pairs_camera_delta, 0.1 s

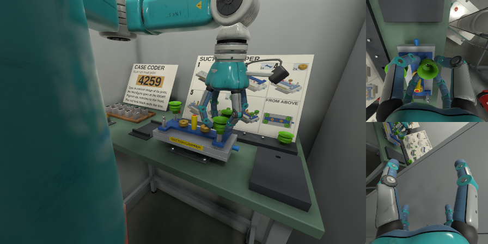R 424 10 -139, -13 -24 96, 97 -25 7, 126, tips 0 -73 123, 72 0 123, 0 72 123, -72 0 123. L 88 -1 332, -1 92 39, 25 38 -89, 42, tips 0 28 123, 27 0 123, 0 -28 123, -28 0 123. Base. Head 59 23. Camera 254, 0 -92 -40

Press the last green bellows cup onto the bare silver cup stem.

R: position x=+0 y=+0 z=+0 | L: position x=+0 y=+1 z=+0 rotation rx=-0.1 ry=+0.0 rz=+0.1 grip=+7 thumb thumb_x=+0 thumb_y=+4 thumb_z=+0 index index_x=+5 index_y=+0 index_z=+0 middle middle_x=+0 middle_y=-3 middle_z=+0 ring ring_x=-4 ring_y=+0 ring_z=+0 | base forward=+0 left=+0 turn_left=+0.0
